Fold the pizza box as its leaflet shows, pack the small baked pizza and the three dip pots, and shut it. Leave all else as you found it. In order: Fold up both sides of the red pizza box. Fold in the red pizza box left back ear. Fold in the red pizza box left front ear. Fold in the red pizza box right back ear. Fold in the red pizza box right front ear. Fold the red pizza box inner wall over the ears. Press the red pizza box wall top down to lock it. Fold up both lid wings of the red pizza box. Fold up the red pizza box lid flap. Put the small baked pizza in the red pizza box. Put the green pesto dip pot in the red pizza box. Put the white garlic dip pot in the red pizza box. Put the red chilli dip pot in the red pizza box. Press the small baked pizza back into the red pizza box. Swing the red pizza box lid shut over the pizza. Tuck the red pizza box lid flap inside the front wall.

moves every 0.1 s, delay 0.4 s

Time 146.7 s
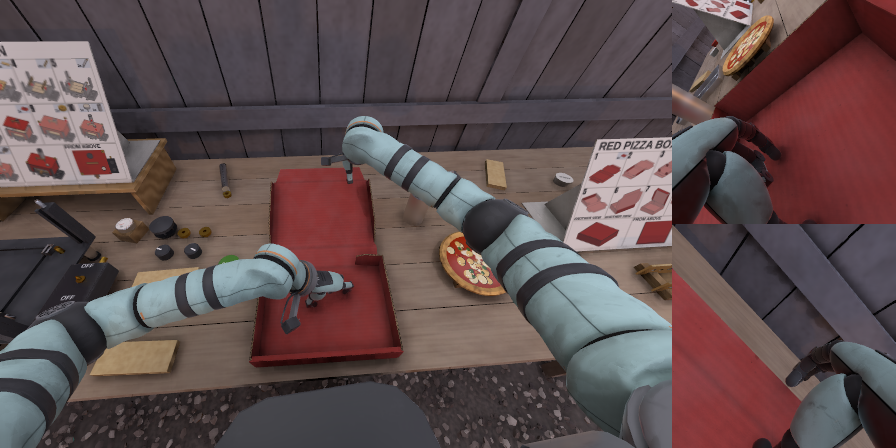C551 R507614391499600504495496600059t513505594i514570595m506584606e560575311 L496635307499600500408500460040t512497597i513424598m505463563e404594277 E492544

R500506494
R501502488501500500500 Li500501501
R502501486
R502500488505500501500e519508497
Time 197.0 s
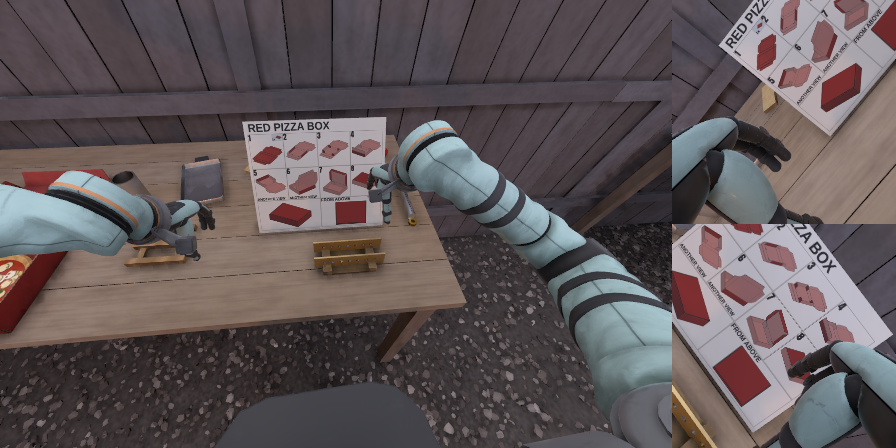C551 R521594343500600500473500596061t513489603i512589604m505537562e590583298 L437593318500600500499500400054t513494604i518427605m503427605e372530261 E492544

B497456502
B498461502
B498465502
B498469501
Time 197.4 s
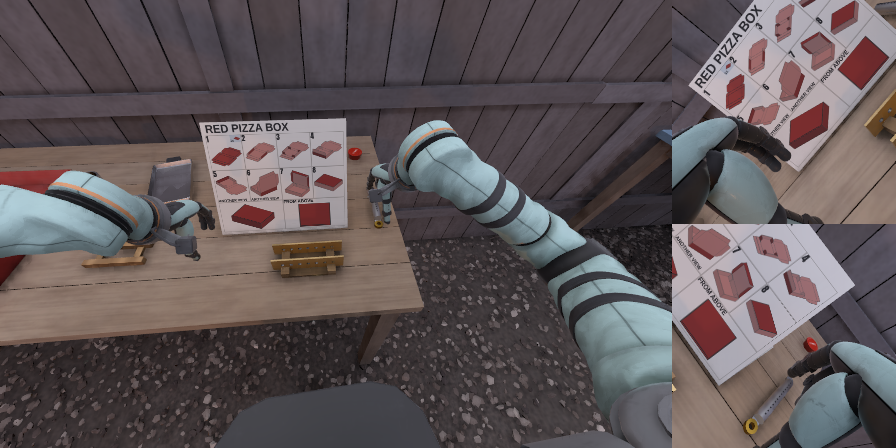C551 R520594343500600500473500596061t513489603i512589604m505537562e589583298 L437593318500600500499500400054t513494604i518427605m503427605e372529261 E492544

B499474501
B499479501
B499484501
B500489501
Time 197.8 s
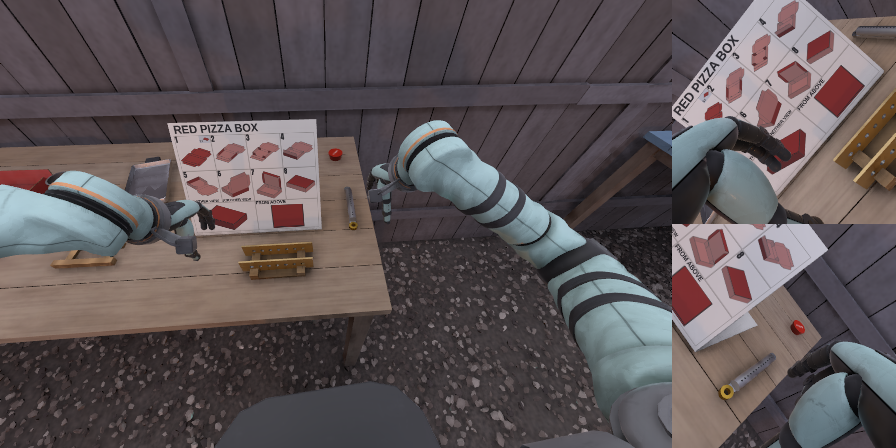C551 R520594343500600500473500596061t513489603i512589604m505537562e589583298 L437593318500600500499500400054t513494604i518427605m503427605e372530261 E492544

B500494500
B499496502
B499490509
B499479518
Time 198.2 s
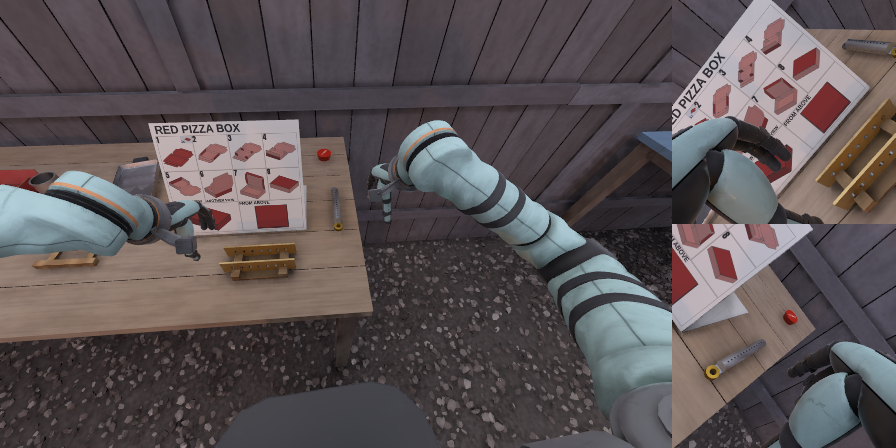C551 R520594343500600500473500596061t513489603i512589604m505537562e589583298 L437593318499600500499500400054t513494604i518427605m503427605e372530261 E492544

B498468527
B497458535
B497449542
B497442547
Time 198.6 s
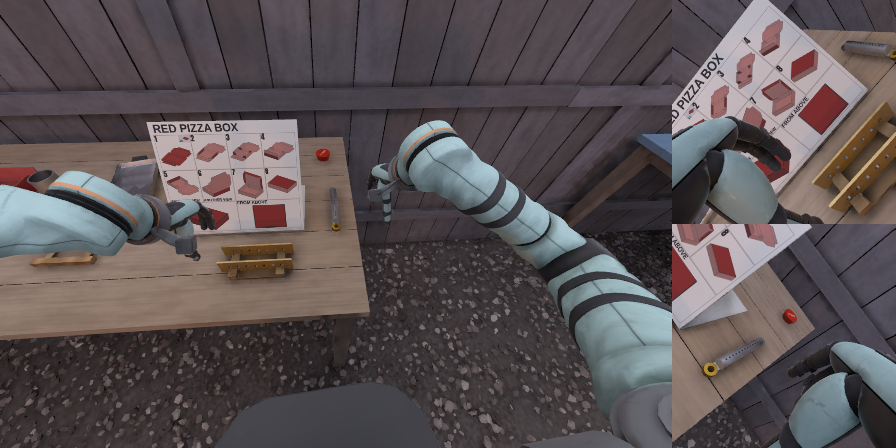C551 R521594343500600500473500596061t513489603i512589604m505537562e591583298 L438594318500600500499500400054t513494604i518427605m503427605e374530261 E492544

B496438551
B498436554
L503500503 B499436554
B498438551
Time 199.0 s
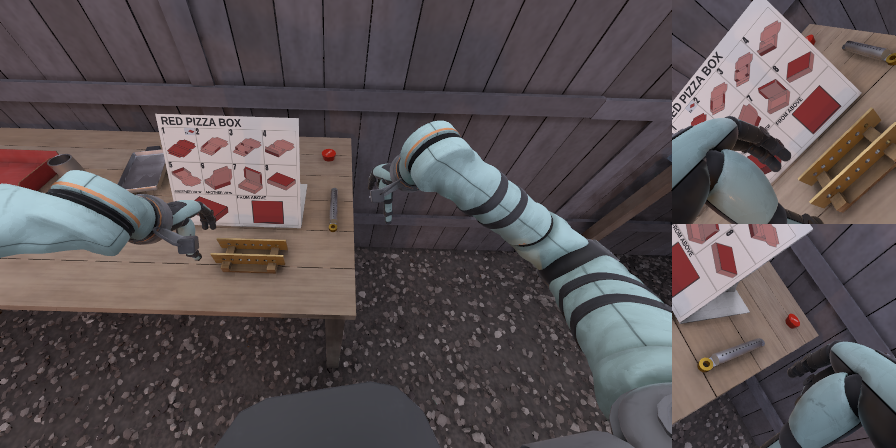C551 R521594343500600500473500596061t513489603i512589604m505537562e591583298 L438593318500600500499500400054t513494604i518427605m503427605e374529262 E492544

B497442547
B497449543
B496457536
B496467528
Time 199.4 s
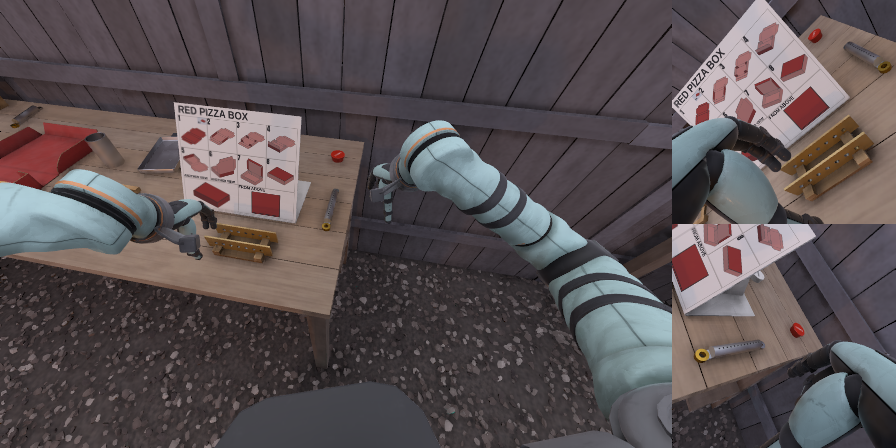C550 R522593344500600500474500596061t513489603i512589604m505537562e591583300 L438593319500600500499500400054t513494604i518427605m503427605e374530265 E492544

B498477519
B499488509
B500492508
B503484520
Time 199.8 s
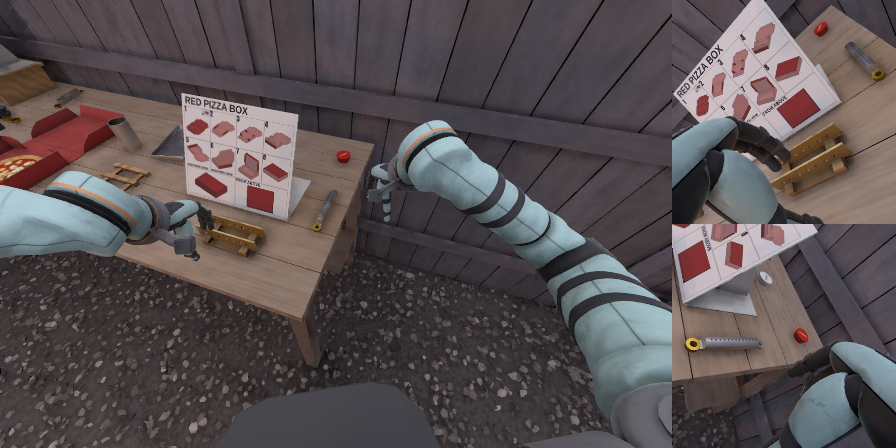C551 R520594342500600500473500596061t513489603i512589604m505537562e589583298 L437593318500600500499500400054t513494604i518427605m503427605e371529261 E492544

B507471538
B509461550
B510457554
B509460549
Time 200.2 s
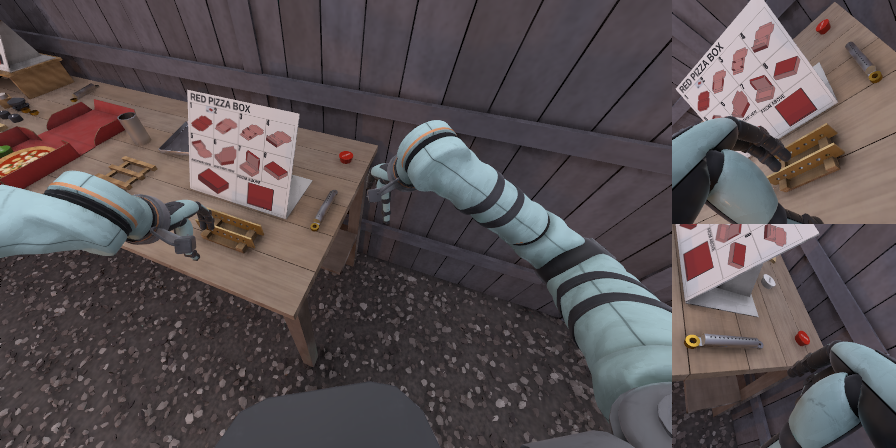C551 R520594343500600500473500596061t513489603i512589604m505537562e589583298 L437593318500600500499500400054t513494604i518427605m503427605e372530261 E492544

B506471536
B503486518
hold
B500499501
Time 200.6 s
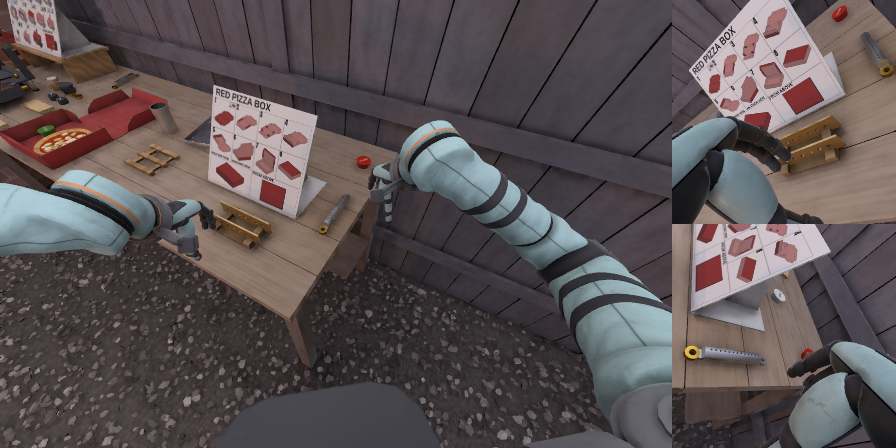C551 R521594343500600500473500596061t513489603i512589604m505537562e591583298 L438593318500600500499500400054t513494604i518427605m503427605e373530263 E492544

B500499502
B501498503
B501496504
B501495506
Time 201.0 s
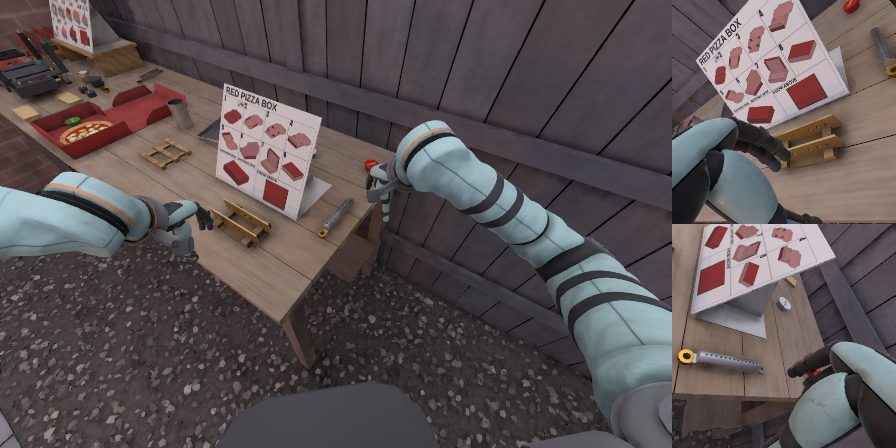C551 R520594342500600500473500596061t513489603i512589604m505537562e588583298 L436593317500600500499500400054t513494604i518427605m503427605e371529260 E492544

B501494507
B501494508
B501494509
B501493509
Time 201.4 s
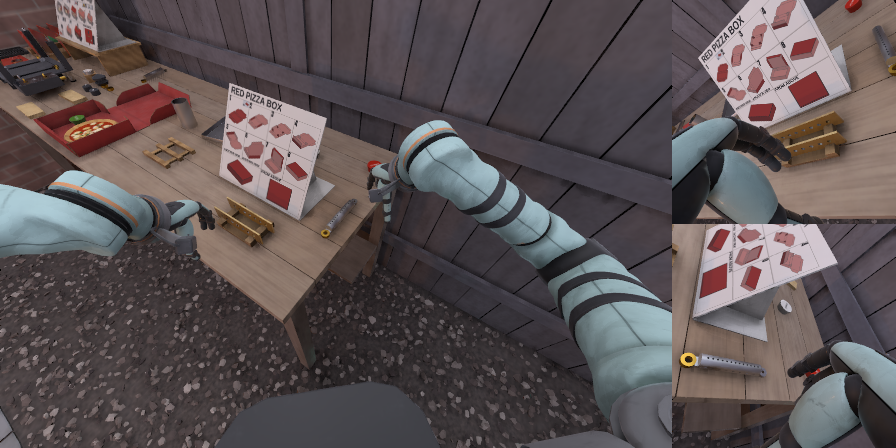C551 R521594343500600500473500596061t513489603i512589604m505537562e590583298 L437593318500600500499500400054t513494604i518427605m503427605e373530262 E492544

B501491510
B502491511
B502491512
B502490512
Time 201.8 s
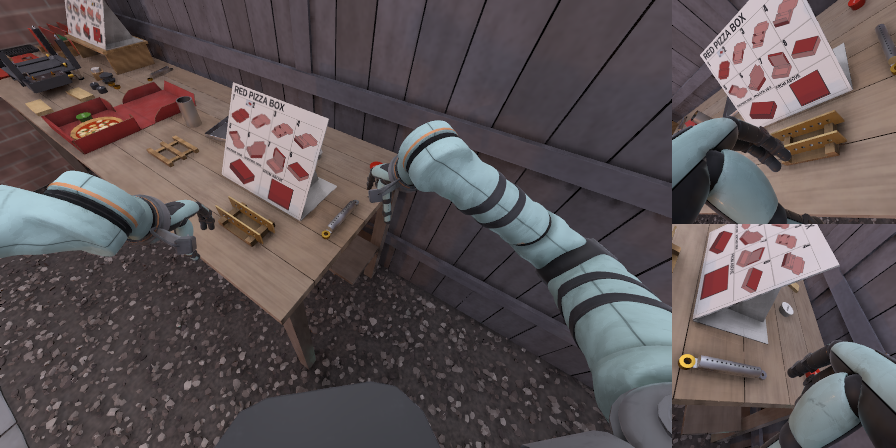C551 R521594343500600500473500596061t513489603i512589604m505537562e590583298 L437593318500600500499500400054t513494604i518427605m503427605e373529261 E492544

B502490512
B502490512
B502490513
B502490513
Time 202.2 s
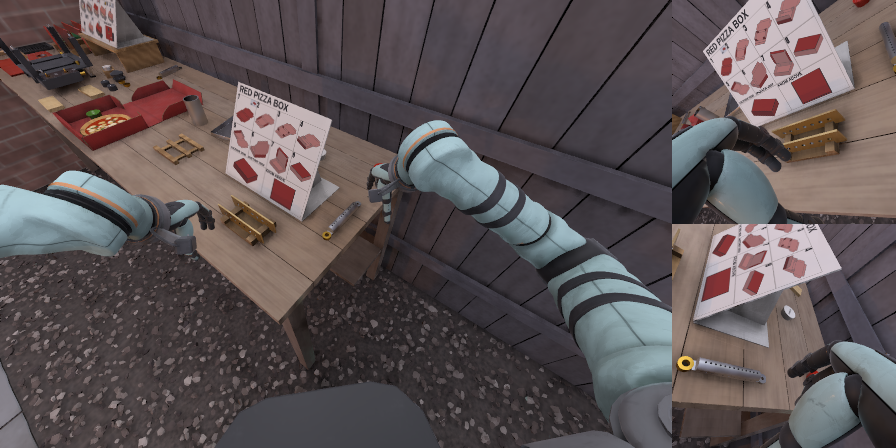C551 R521594343500600500473500596061t513489603i512589604m505537562e590583298 L437593318500600500499500400054t513494604i518427605m503427605e372530261 E492544

B502490513
B502489513
B502489513
B502490512
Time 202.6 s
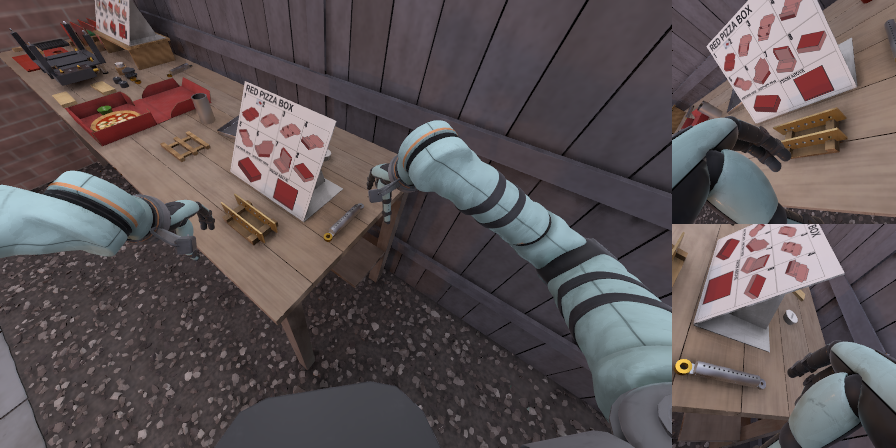C551 R521594343500600500473500596061t513489603i512589604m505537562e590583298 L437593318500600500499500400054t513494604i518427605m503427605e373530261 E492544

B502491512
B501491512
B501491511
B502492510
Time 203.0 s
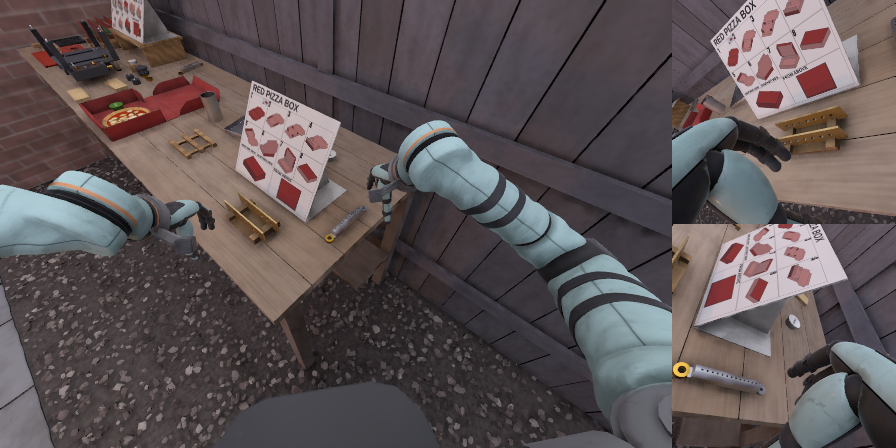C551 R521594343500600500473500596061t513489603i512589604m505537562e590583298 L437593318500600500499500400054t513494604i518427605m503427605e373530261 E492544

B502492510
B501493509
B501494508
B501494507
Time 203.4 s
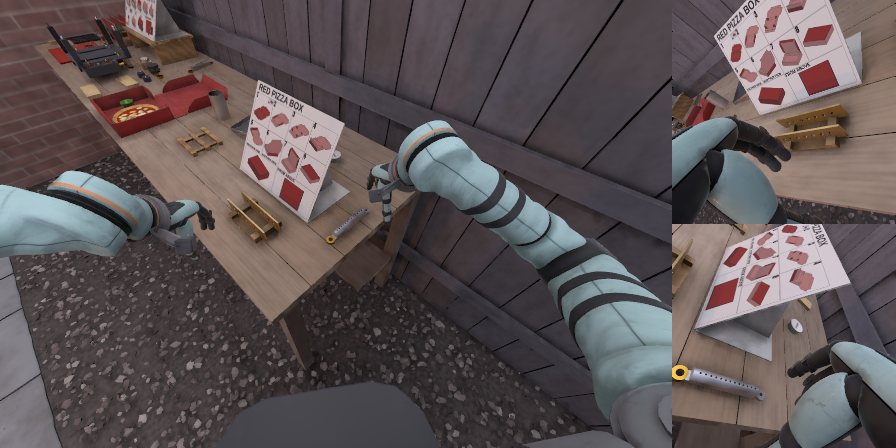C551 R521594343500600500473500596061t513489603i512589604m505537562e590583298 L437593318500600500499500400054t513494604i518427605m503427605e373529261 E492544

B501495506
B501496505
B501497503
B500498502
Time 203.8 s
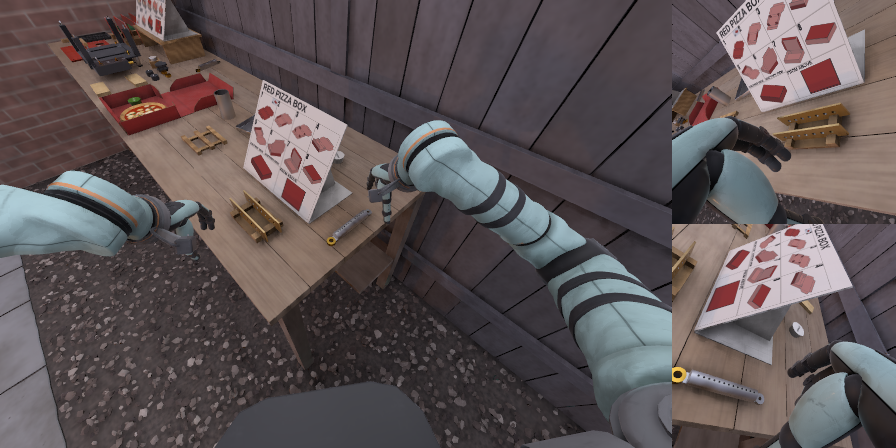C551 R521594343500600500473500596061t513489603i512589604m505537562e590583298 L437593318500600500499500400054t513494604i518427605m503427605e372529261 E492544

hold
hold
hold
hold
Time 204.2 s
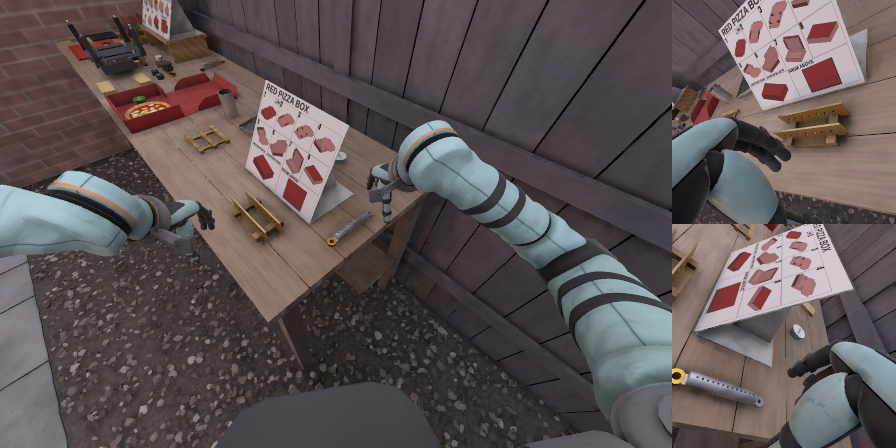C551 R521594343500600500473500596061t513489603i512589604m505537562e590583298 L437593318500600500499500400054t513494604i518427605m503427605e372530261 E492544

hold
hold
hold
hold
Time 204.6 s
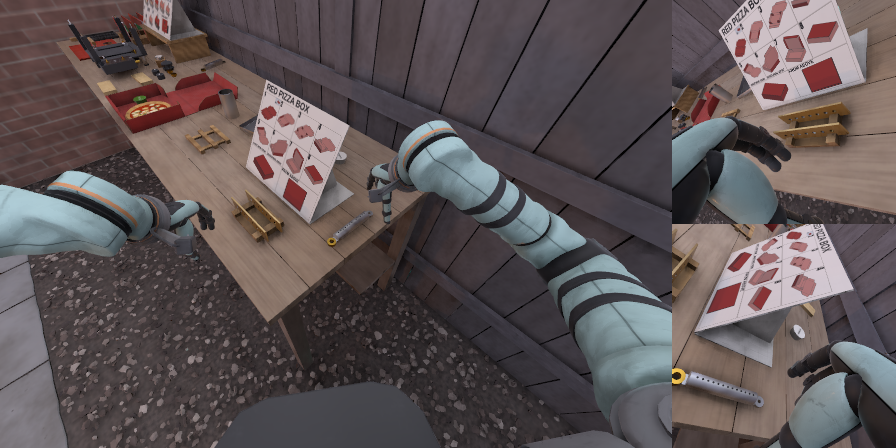C551 R521594343500600500473500596061t513489603i512589604m505537562e590583298 L437593318500600500499500400054t513494604i518427605m503427605e373529261 E492544

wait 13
Ri501500500m500500501
Ri502500500m499500512
Ri504500501m498515532
Ri504500501m498541540
Rm499550530
Rm500540512
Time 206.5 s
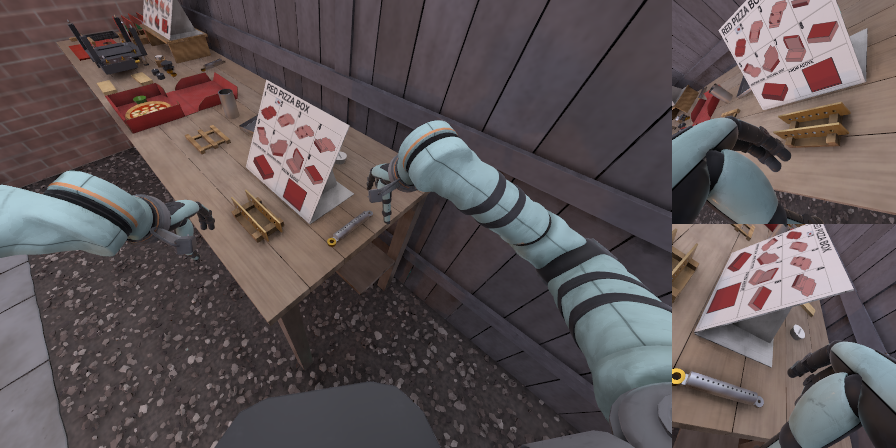C551 R521594343500600500473500596061t513489603i512589604m505537562e590583298 L437593318500600500499500400054t513494604i518427605m503427605e373530261 E492544

Ri501500500m500519501
Rm500508499
Rt500501500i500499500m500499499
R515500495t500504501i500496500m500496500
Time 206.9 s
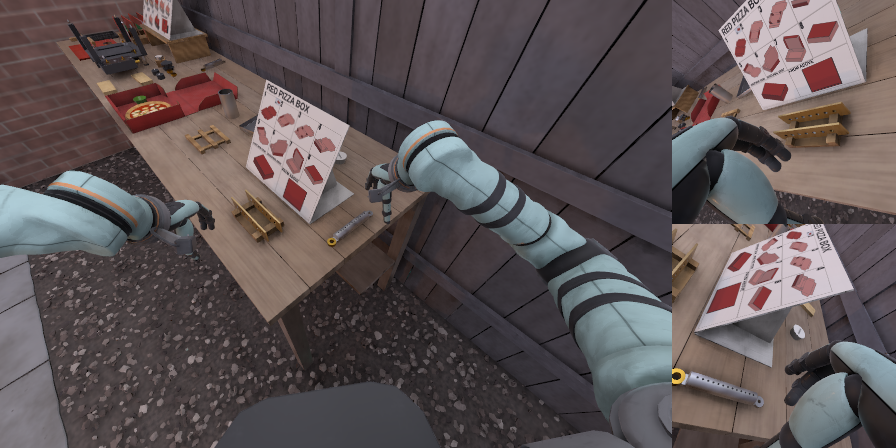C551 R521594343500600500473500596077t513490603i517589604m503569604e590583298 L437593318500600500499500400054t513494604i518427605m503427605e373530261 E492544

R535502489500501500500t500505501
R545502486500502500500t500508502m500499501
R548502485500502500500t500502500i500505498m500499500e536502466
R548503485t500502501i500505499e533503462
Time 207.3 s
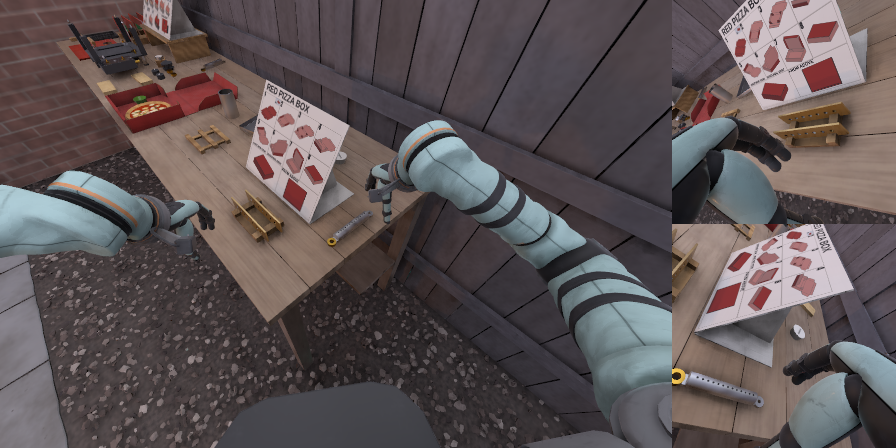C551 R521594343500600500473500596081t513490603i518587605m503588605e590583298 L437593318500600500499500400054t513494604i518427605m503427605e373530261 E492544

R547504486500501500500t500506501i500502500m500497500e532500459
R546503486500502499500t500513502i500496501m500495500e529498458
R547503486499502499500t500514501i500494501e524499457
R547503486499502499500t500494499i501504499m500502500e519501457
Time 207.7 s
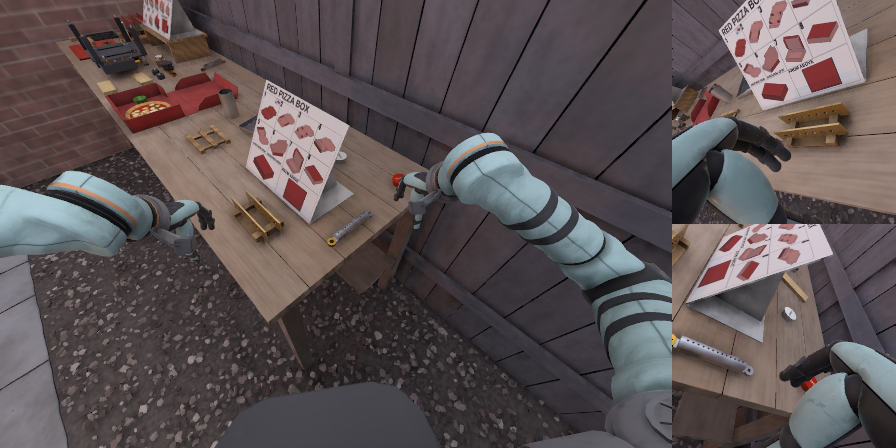C551 R538595337500600500475500597074t513496605i517581607m503585606e605583285 L437593318500600500499500400054t513494604i518427605m503427605e372529261 E492544

R547504486500502499500i501505498e515503456
R533502490e508503470
R513500495i500502499
hold
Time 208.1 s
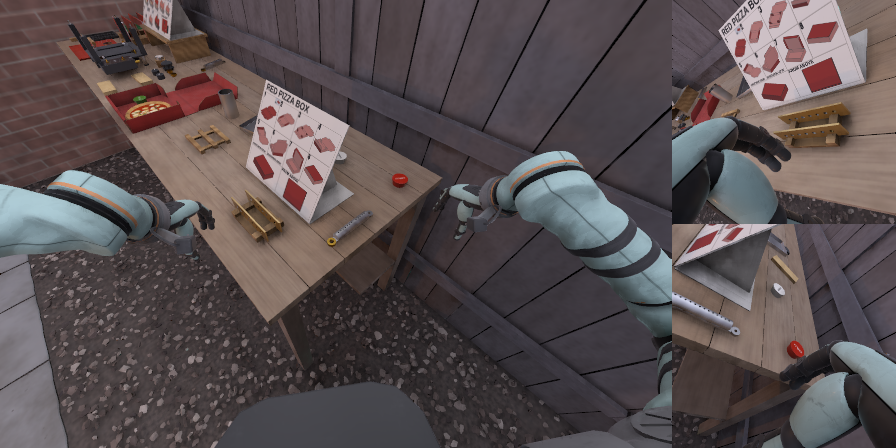C551 R559597331499600500477500597061t513506606i517579607m504580605e618583266 L437593318500600500499500400054t513494604i518427605m503427605e372530261 E492544

hold
hold
hold
hold
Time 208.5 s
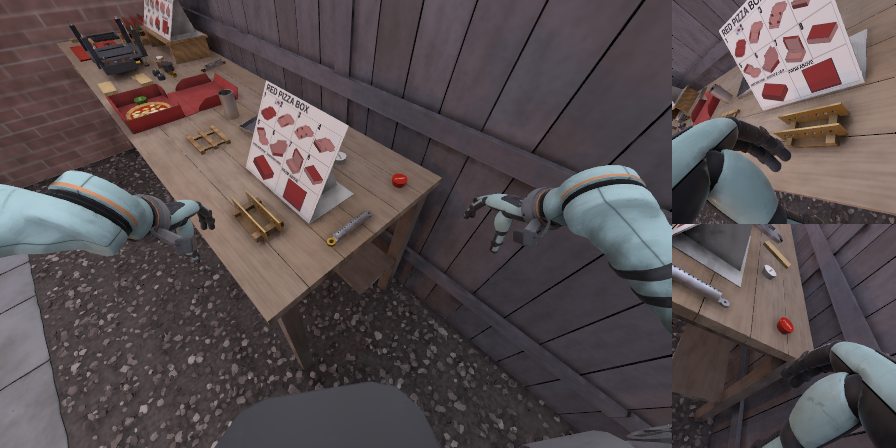C551 R572599328500600500479500598075t513496605i518583605m503584605e621584253 L437593318500600500499500400054t513494604i518427605m503427605e372530262 E492544

R499498498
hold
hold
hold
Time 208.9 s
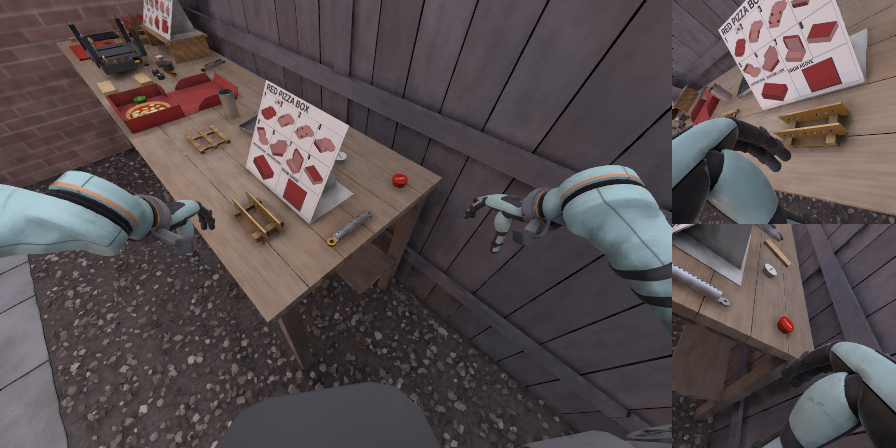C551 R572599327500600500479500598076t513495605i518584605m503584605e622584253 L437594318500600500499500400054t513494604i518427605m503427605e373530262 E492544

B505503503
B517509509
B527515515
B528517517
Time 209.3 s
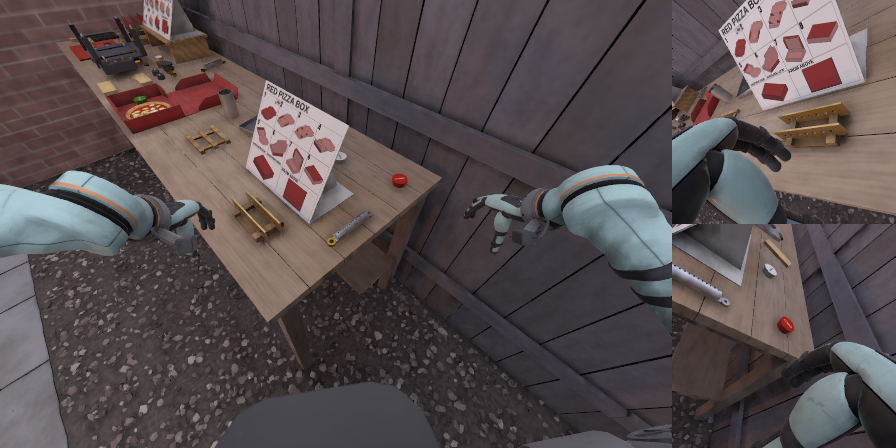C551 R572598327500600500479500598076t513495605i518584605m503584605e622584253 L437593318500600500499500400054t513494604i518427605m503427605e372530262 E492544

B521513513
B510504507
B506493512
B508482526
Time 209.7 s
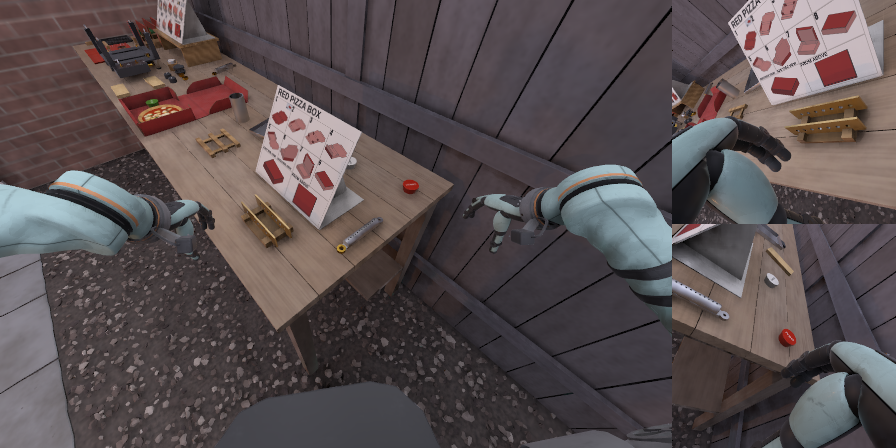C551 R571599328500600500479500598076t513495605i518584605m503584605e621584252 L437593319499600500499500400054t513494604i518427605m503427605e373530262 E492544

B513473541
B519466554
B523461563
B525458567
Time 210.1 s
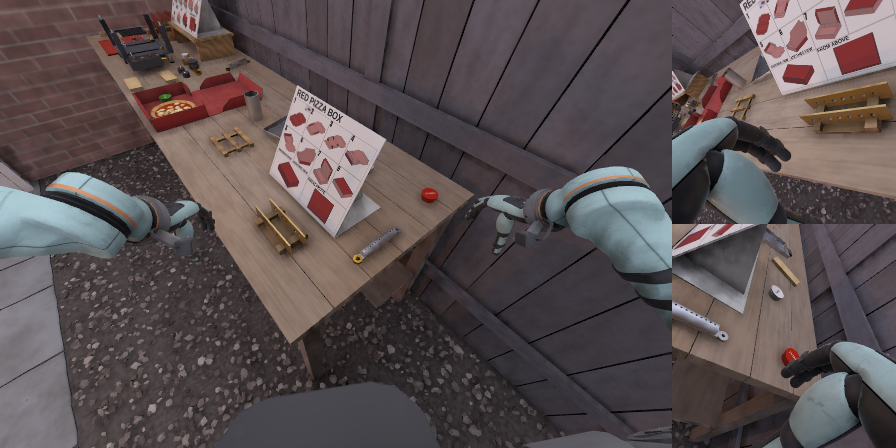C551 R573598327501600501479500598076t513495605i518584605m503584605e623584251 L438593317500600500499500400054t513494604i518427605m503427605e374529263 E492544

B524458566
B521462561
B518468551
B513476538
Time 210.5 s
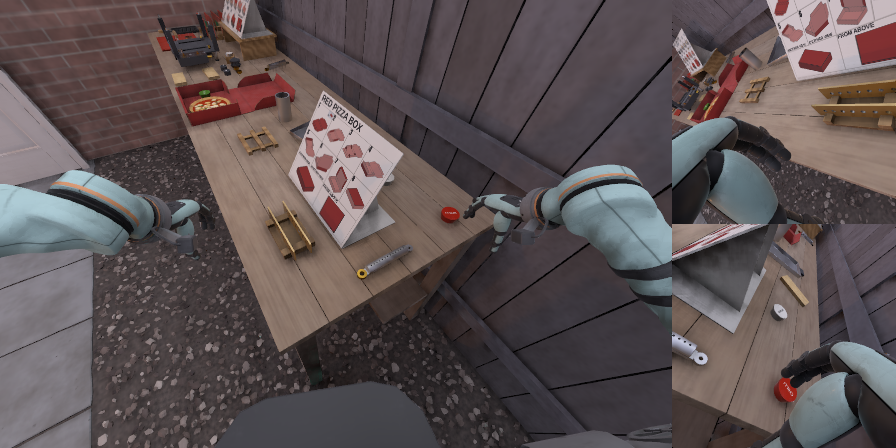C551 R572599327500600500479500598076t513495605i518584605m503584605e620584248 L437594318500600499499499400054t513494604i518427605m503427605e371530263 E492544

B508485523
hold
hold
hold
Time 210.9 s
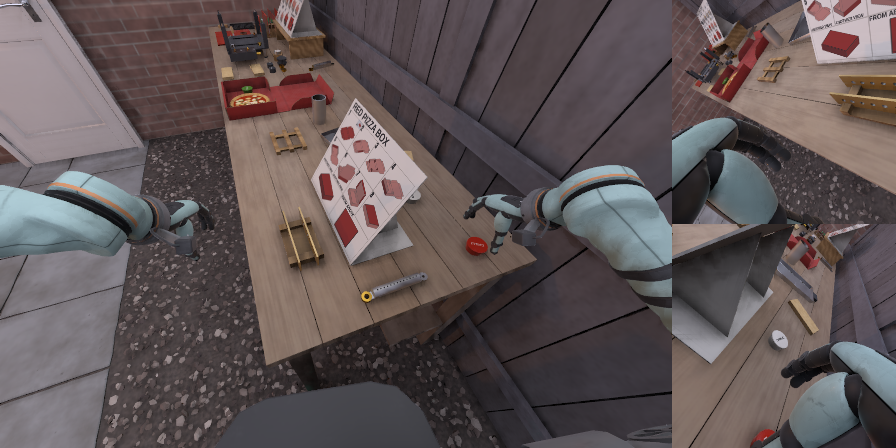C551 R572599327500600500479500598076t513495605i518584605m503584605e619584250 L437593318499600500499500400054t513494604i518427605m503427605e370530262 E492544

hold
hold
hold
hold
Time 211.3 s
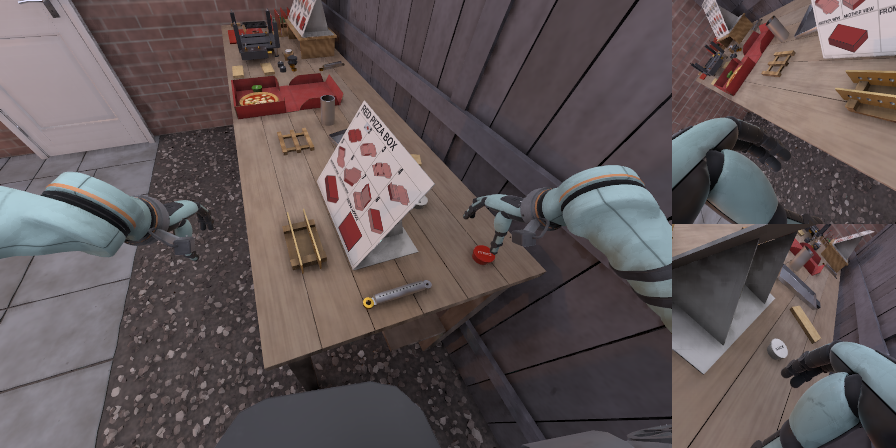C551 R572598327500600500479500598076t513495605i518584605m503584605e622584253 L437593318500600500499500400054t513494604i518427605m503427605e372530261 E492544

hold
hold
R501506520500490500500
R504514542500479500500e482517527
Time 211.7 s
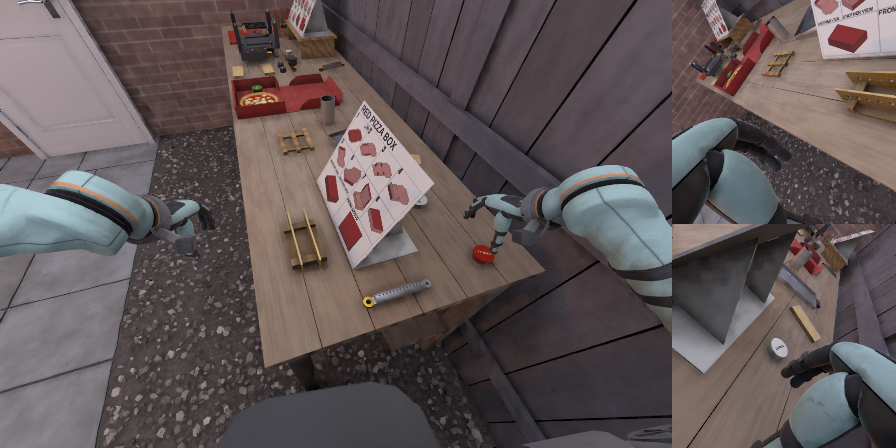C551 R572599327500600500479500598076t513495605i518584605m503584605e621584253 L437593318500600500499500400054t513494604i518427605m503427605e372530262 E492544

R505517551500476500500e477517534
R504517551501477500500e476512537
R497516548502482500500e474509538
R489517545502489500500e470508538
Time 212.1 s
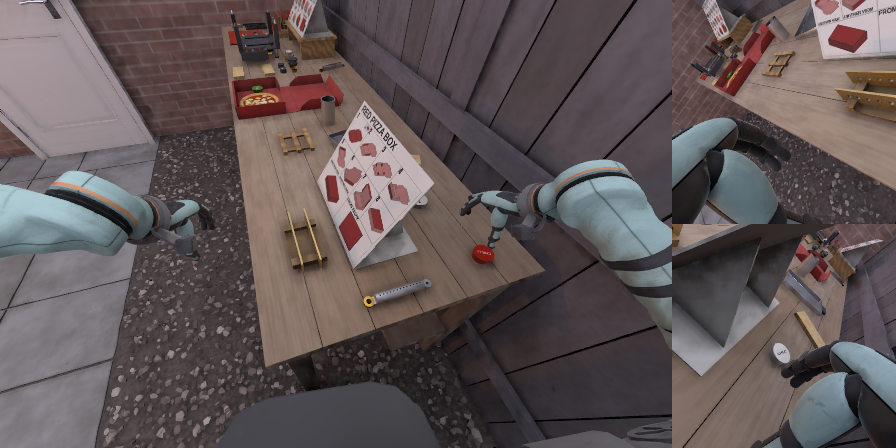C551 R573601334500600500469501595076t513495605i518584605m503584605e620586256 L437593318500600500499500400054t513494604i518427605m503427605e373530262 E492544

R483517544e467507537
R480518544501499499500e464504536
R478519544
R479518540
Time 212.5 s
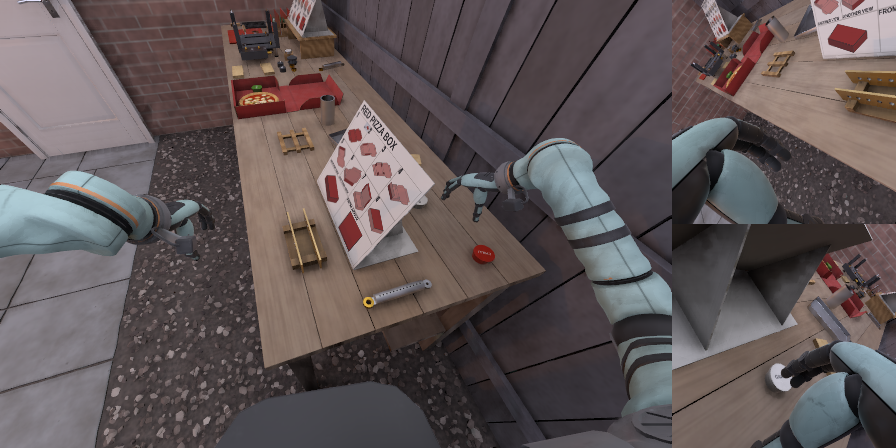C551 R573609355500600499442500581076t513495605i518584605m503584605e610591271 L437593318500600500499500400054t513494604i518427605m503427605e372530261 E492544

R487510524
R496501507
hold
hold
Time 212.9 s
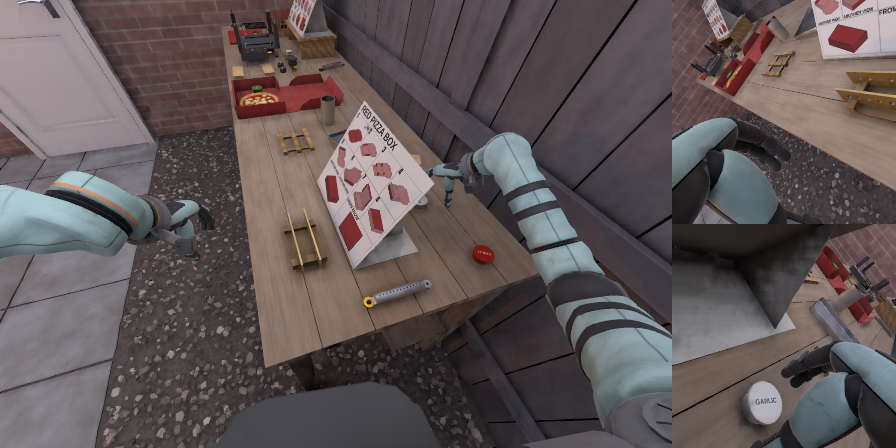C551 R565618375500600499439501579076t513495605i518584605m503584605e595592287 L437594318500600500499500400054t513494604i518427605m503427605e373530261 E492544

hold
R499499500
R498503504
R497511511
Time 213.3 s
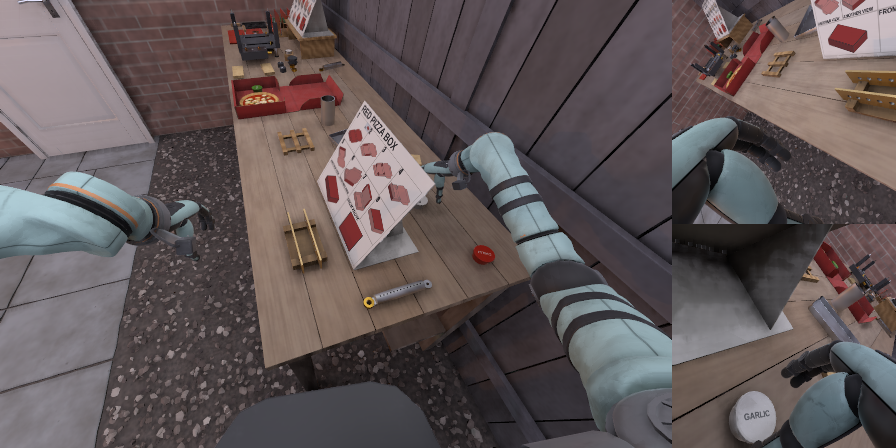C551 R563620379500600500440500580076t513495605i518584605m503584605e590591292 L437593318500600500499500400054t513494604i518427605m503427605e372530261 E492544

R497517512
R497518508
R499517503
R500516500
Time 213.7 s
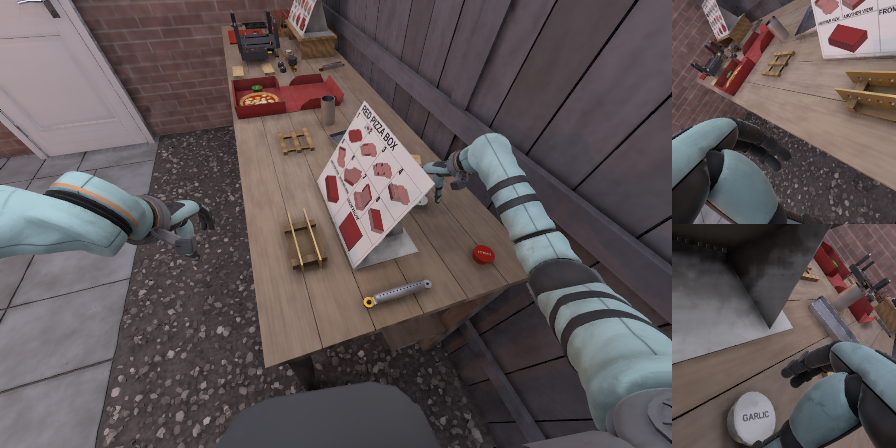C551 R562622381500600500440500580076t513495605i518584605m503584605e589591292 L437594318500600500499500400054t513494604i518427605m503427605e373530261 E492544

R500512499
R500505498
hold
hold
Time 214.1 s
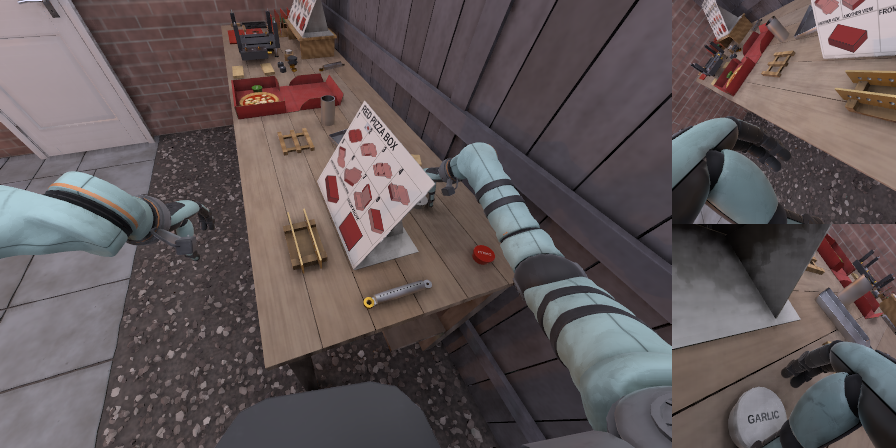C551 R562630384500600500440500580076t513495605i518584605m503584605e585592295 L437594318500600500499500400054t513494604i518427605m503427605e373530261 E492544

hold
Rt500504500i500495500m500495500
Rt500510500i500489500m500489500
Rt500510500i500489500m500488500
Rt500509500i500490500m500488500
Rt499509499i500489500m500488500
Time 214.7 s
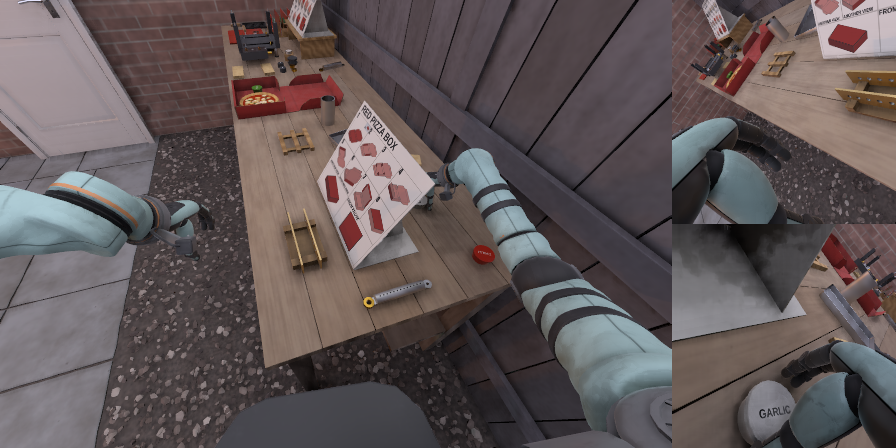C551 R562633384500600500440500580076t513495605i518584605m503584605e584593295 L437594318500600500499500400054t513494604i518427605m503427605e373530261 E492544

Rt499509500i500490500m500495500
Rt500509500i500496500m500495500
Rt501503499i500497499m500499499
Rt502514498i499489498m500495499
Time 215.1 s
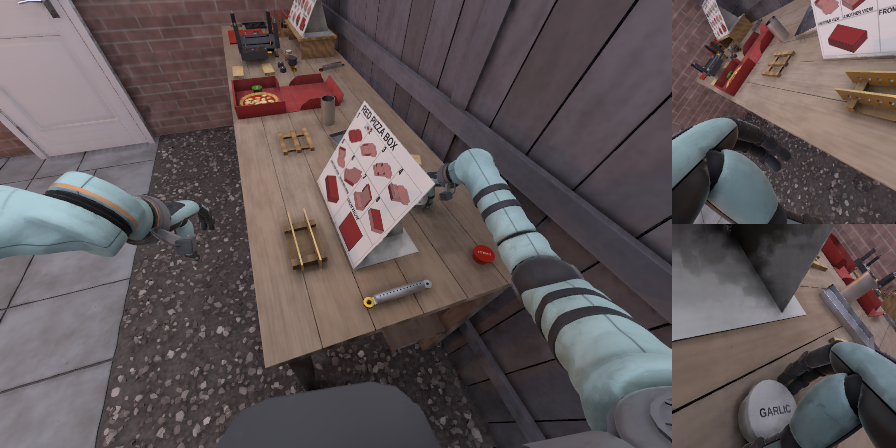C551 R562633384500600500440500580054t513505605i518572606m504572605e584593295 L437594318500600500499500400054t513494604i518427605m503427605e373530261 E492544

Rt502525495i499481496m500491498
Rt502528494i499481496m500491498
Rt502530492i500478494m500488497
hold
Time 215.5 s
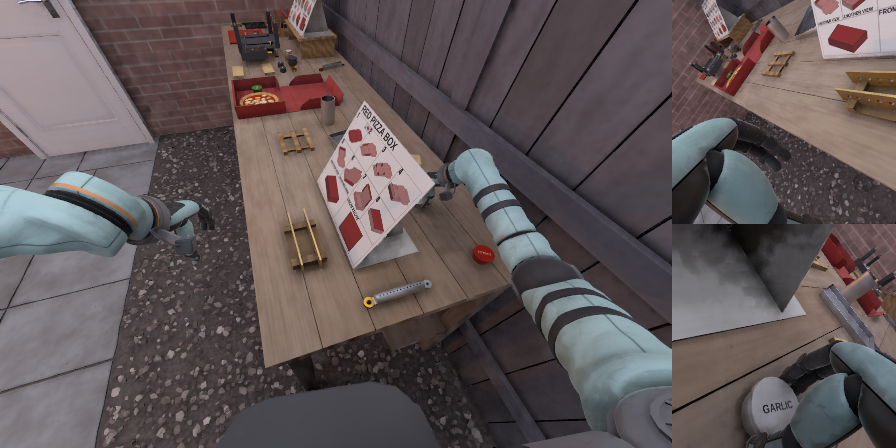C551 R562633384500600500440500580043t512510605i518567606m504565605e584593295 L437594318500600500499500400054t513494604i518427605m503427605e373530261 E492544

Rt502527493i499479495
Rt502525494i499481496m501491498
R500491499t502522495i499483496m501492498
R500477499t501519496i499485497m501493498
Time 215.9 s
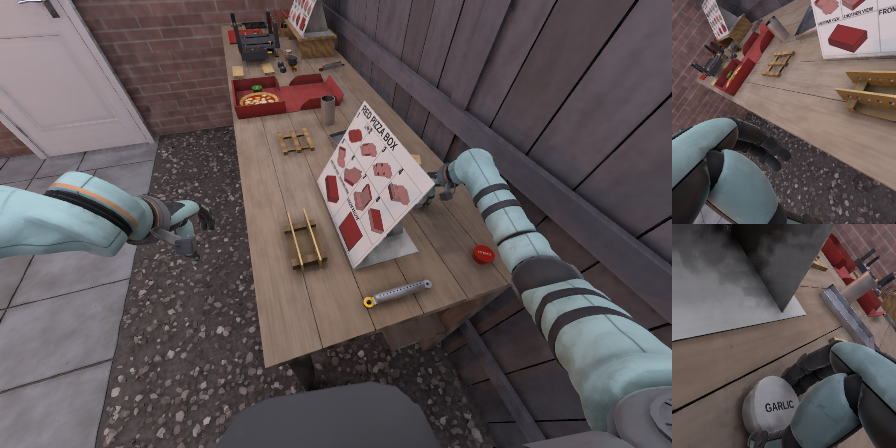C551 R562633384500600500440500580039t513513604i518565605m503563605e584593295 L437594318500600500499500400054t513494604i518427605m503427605e373530261 E492544

R505468490t501516498i499487498m500494499 L505493502500499500500
R513468474t501515498i499488498 L514484507500497500500
R519472463500500501500t501514498m500495499 L521478511500496500500
R522473460 L523476512501496500500
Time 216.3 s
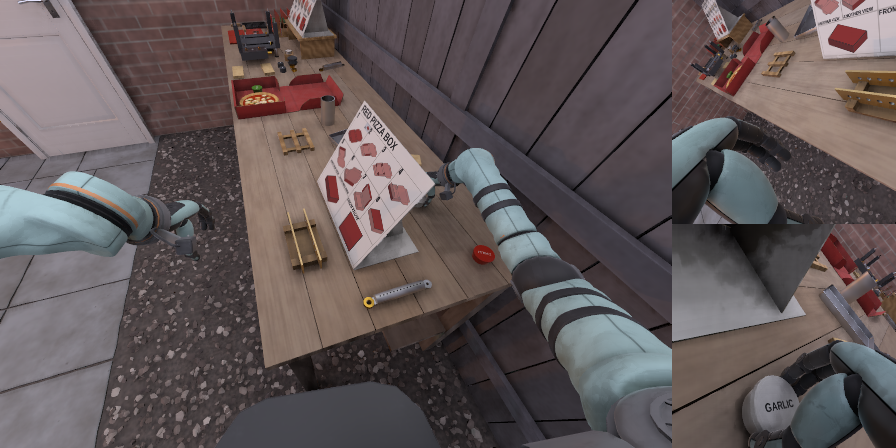C551 R562632384500600500440500580038t513513604i519564605m503563605e584592295 L437594318500600500499500400054t513494604i518427605m503427605e373530261 E492544

R516475458499502501500e529501472 L524474513501496500500
R504479455499506500500t502516498e525503471 L525473514500495500500
R494483453499509500500e523502470 L526472515500495500500
R490485451499511501500e521500470 L527471516501495500500
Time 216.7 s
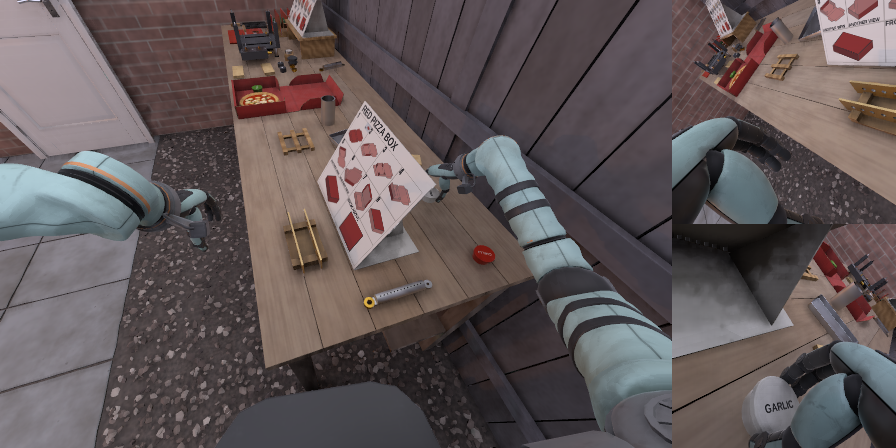C551 R566619375500600501440499580039t512512604i518564605m503562605e595592288 L443588321500600499502499400054t513494604i518427605m503427605e377527267 E492544

R489485451499511501500t501517497i499487497m501494498e519497472 L527470516501495500500
R489486450499511500500e518493474 L527470515501495500500
R489486450498512500500e518490476 L527470515501495500500
R489485451498512501500t501519497i499487498e517487480 L527470515501495499500
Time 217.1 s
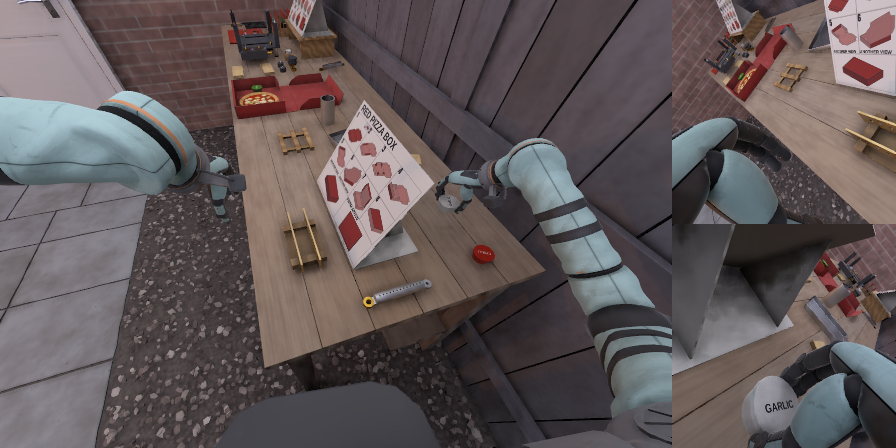C551 R569610356501600501447499585039t513512604i518564605m503562605e606593273 L454577328500600499510499400054t513494604i518427605m503427605e387520276 E492544

R491488462499509501500t501520497i499486498 L520477511501496499500
R495494481t502521496 L508489504
L500497501
Rt502519497 L498499500500500500500
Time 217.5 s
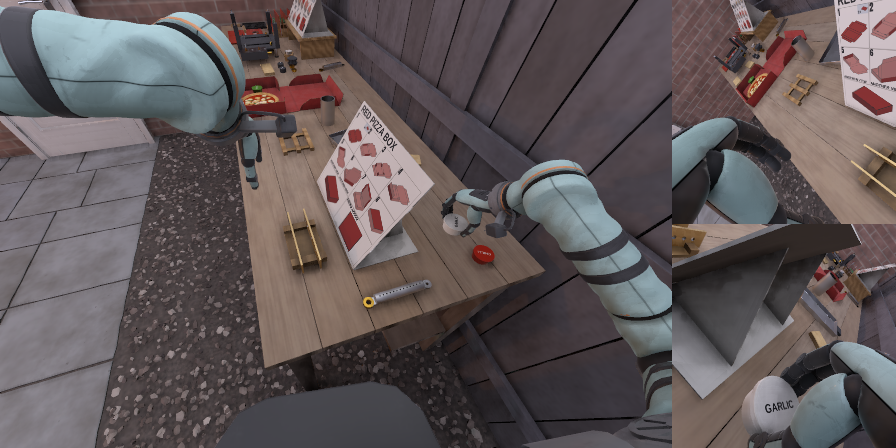C551 R564604335501600501463499593039t513511604i518564605m503562605e615591261 L466564335499600500517500402054t513494604i518427605m503427605e401512283 E492544

hold
Rt501517498i499487498
Rt501516498i499488498m501495499 B500499497
Rt501515498 B499497487
